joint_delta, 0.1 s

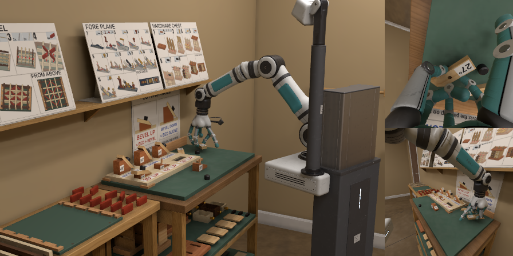R joints -11 33 85 2 58 -65, 665 129 874, 6 4 -100, 24 97 5, 36, tips 0 -16 146, 109 -35 131, 18 25 147, -18 26 147, 20 6 93. Torso joints 541. Base. Camera -1106 1687 1473, 74 -63 -22, -65 -76 0

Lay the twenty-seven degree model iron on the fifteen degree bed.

R501491507502493498485t500508497i502499498m499493498r501494498l500500500 B500500500
